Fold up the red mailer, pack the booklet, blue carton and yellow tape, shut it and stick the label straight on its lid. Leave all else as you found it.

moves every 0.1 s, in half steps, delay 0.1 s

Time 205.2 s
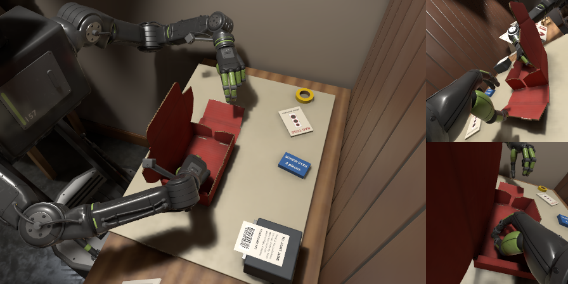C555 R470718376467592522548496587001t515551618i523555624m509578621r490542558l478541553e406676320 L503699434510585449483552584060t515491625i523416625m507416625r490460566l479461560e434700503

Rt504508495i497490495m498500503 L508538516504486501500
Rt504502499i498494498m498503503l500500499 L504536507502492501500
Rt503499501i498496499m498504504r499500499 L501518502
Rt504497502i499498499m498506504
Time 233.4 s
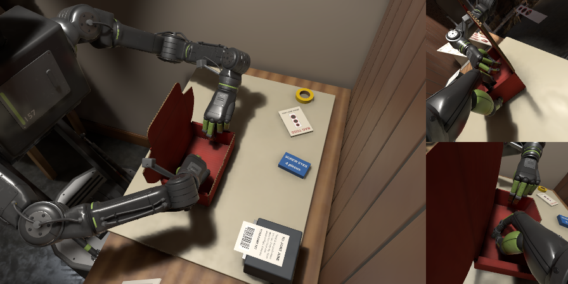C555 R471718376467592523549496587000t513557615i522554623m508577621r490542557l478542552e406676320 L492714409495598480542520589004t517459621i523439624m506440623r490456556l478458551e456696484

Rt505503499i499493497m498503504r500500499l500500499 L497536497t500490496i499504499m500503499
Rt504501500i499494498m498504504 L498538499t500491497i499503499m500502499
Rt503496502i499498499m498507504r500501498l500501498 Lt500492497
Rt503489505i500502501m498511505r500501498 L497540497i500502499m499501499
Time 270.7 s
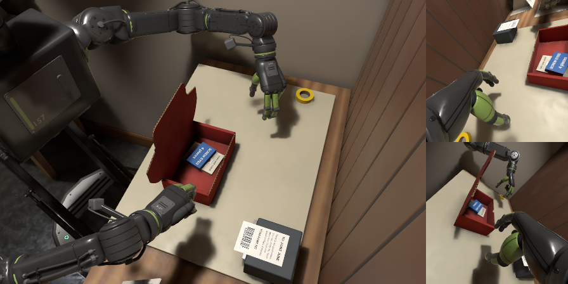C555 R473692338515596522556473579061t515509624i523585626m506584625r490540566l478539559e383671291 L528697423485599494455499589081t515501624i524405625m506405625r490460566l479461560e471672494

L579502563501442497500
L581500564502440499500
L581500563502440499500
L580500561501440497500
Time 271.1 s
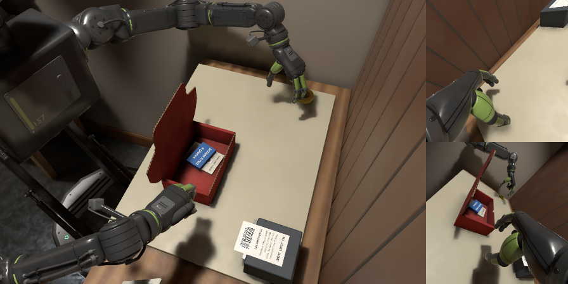C555 R473692338515596522556473579061t515509624i523585626m506584625r490540566l478539559e383671291 L547698437490599488421499561082t515501624i524405625m506404625r490460566l479461560e470670495

L581502563501440497500
L574500556501446497500
L546500534501466497500
hold
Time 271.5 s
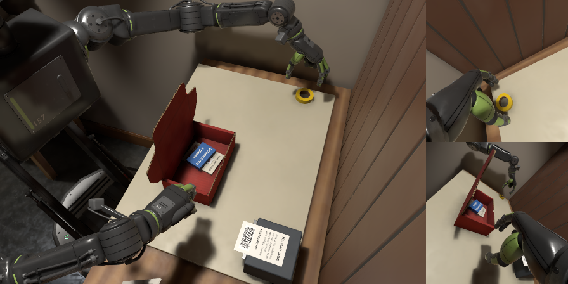C555 R473692338515596522556474579061t515509624i523585626m506584625r490540566l478539559e383671291 L565699451496599485403499522082t515501624i524405625m506404625r490460566l479461560e474670490

hold
hold
L497496499500500500500
hold
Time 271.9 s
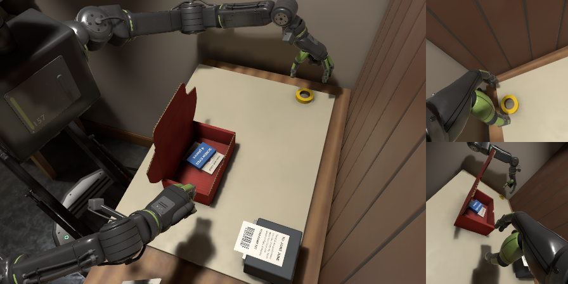C555 R473692338515596522556473579061t515509624i523585626m506584625r490540566l478539559e383671291 L567699452497599485401500517082t515501624i524405625m506404625r490460566l479461560e475670489

L497516499
L497552499e494514502
L500574500e492520501
L500570500
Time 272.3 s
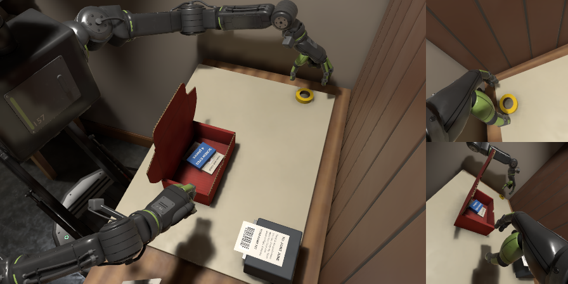C555 R473692337515596522556473579061t515509624i523585626m506584625r490540566l478539559e383671291 L567704452497599485401500517082t515501624i524405625m506404625r490460566l479461560e474671489

L497558499
L496542499
L496526501
hold
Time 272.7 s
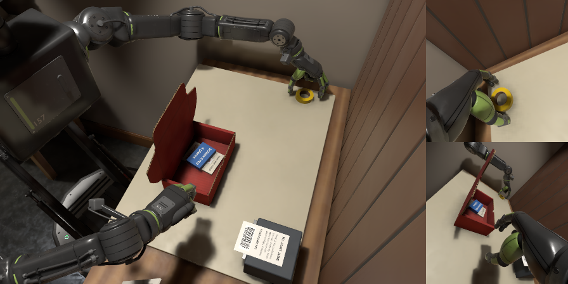C555 R473692338515596522556473579061t515509624i523585626m506584625r490540566l478539559e383671291 L567718452497599485401500517082t515501624i524405625m506404625r490460566l479461560e473676489

hold
hold
hold
L497500499
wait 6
L497494499
L496492499t500493500i500507500m500506500
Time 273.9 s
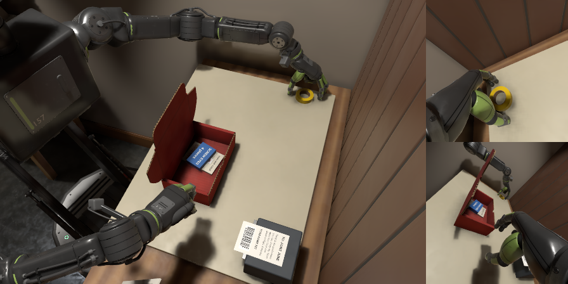C555 R473692338515596522556473579061t515509624i523585626m506584625r490540566l478539559e383671291 L567719452498599485401500517082t515501624i524405625m506405625r490460566l479461560e473676488

L496492499t500487500i500513500m500512500
Lt500487500i500513500m500512500
Lt500488500i500513500m500512500
Lt500498500i500502500m500501500
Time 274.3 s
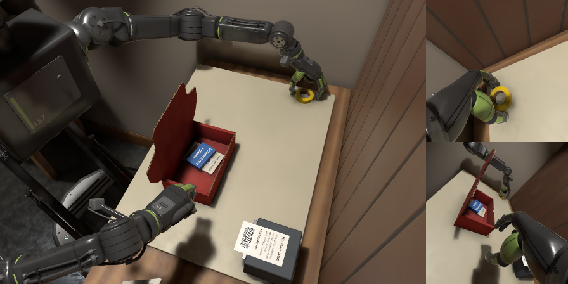C555 R473692338515596522556474579061t515509624i523585626m506584625r490540566l478539559e383671291 L567719452497599485401500517064t515493624i524414625m506413625r490460566l479461560e473676489

Lt500494500i500503500m500502499r500500499l500500499
L498496501t501488499i499504500m500503499r500500497l501500497
Lt501486499i499507500m500505499
L497496499t501486498i499510499m500507499r500500497l501499497
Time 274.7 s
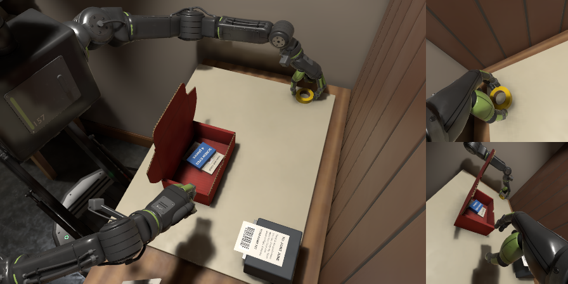C555 R473692338515596522556473579061t515509624i523585626m506584625r490540566l478539559e383671291 L567718452497599485401500517052t515486624i524419625m506419625r490460565l479461558e473676489

Lm500508499r500500497l501499497
hold
Lt501486498m500506499r500500497l500500498
Lt501485498r500500497l500500498
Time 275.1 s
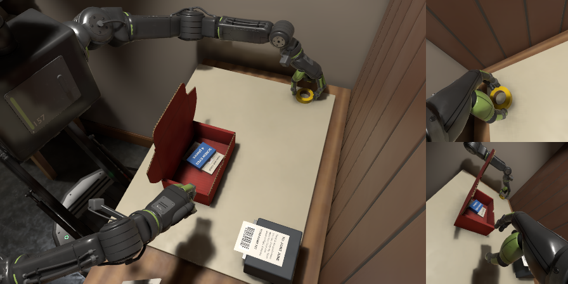C555 R473692338515596522556473579061t515509624i523585626m506584625r490540566l478539559e383671291 L567718452497599485401500517051t515486624i524420625m506420625r490460561l479460555e473676489

hold
Lr500499498l500499498
hold
hold
Lr499499499l500499499
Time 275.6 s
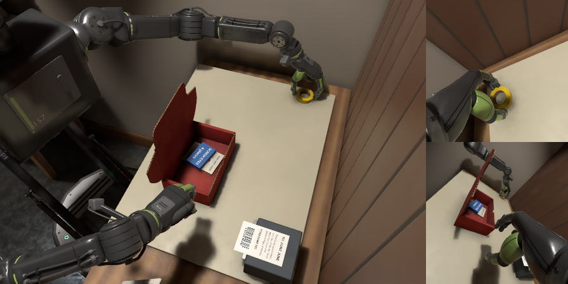C555 R473692338515596522556473579061t515509624i523585626m506584625r490540566l478539559e383671291 L567718452497599485401500517051t515486624i524420625m506420625r491459557l479459552e473676489

L496494499
hold
L498496501r500499499
hold
hold
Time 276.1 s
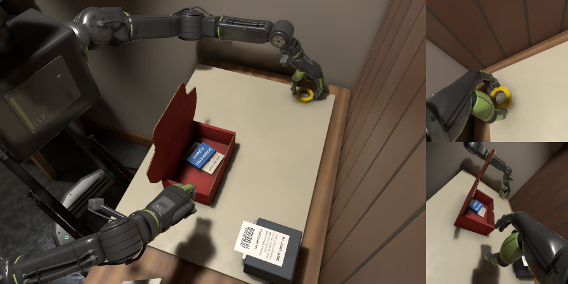C555 R473692338515596522556473579061t515509624i523585626m506584625r490540566l478539559e383671291 L567718452497599485401500517051t515486624i524420625m506420625r490458556l478458551e473676489

L497488499
L496474499
L496440499
L497406499
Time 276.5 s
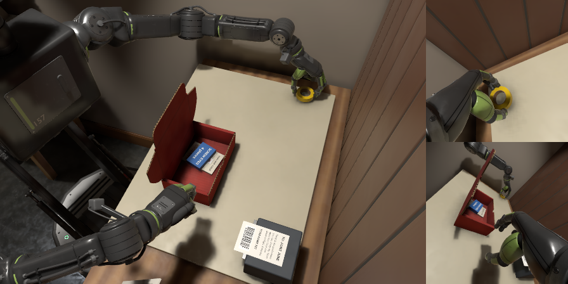C555 R473692338515596522556474579061t515509624i523585626m506584625r490540566l478539559e383671291 L567715452497599485401500517051t515486624i524420625m506420625r490458556l478458551e473675489

L496388499
L489394493500504500500
L467422477500520500500
L446458461500538500500
